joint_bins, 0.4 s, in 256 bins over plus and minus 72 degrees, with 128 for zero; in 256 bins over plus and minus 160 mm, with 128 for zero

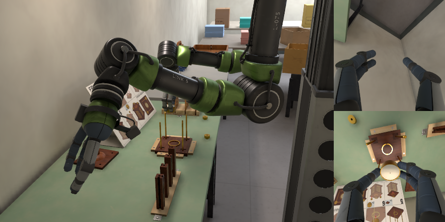R joints -14 -8 108 -37 -106 -79, 407 -201 968, 6 5 -100, 8 100 6, 35, tips 0 -26 145, 12 25 146, -12 26 147. L joints 29 -3 119 -46 -88 -88, 429 517 1106, 38 32 -87, -52 85 9, 60, tips 0 39 146, 12 -37 146, -12 -37 146. Torso joints 810. Base. Camera 135 976 1441, 22 -90 -38, -97 -23 -3

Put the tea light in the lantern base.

126 129 108 129 141 138 41 128 128 128 128 128 128 128 128 128 128 128 128 128 128 128 121 128 128 128 128 128 128 128 128 128 128 128 128 128
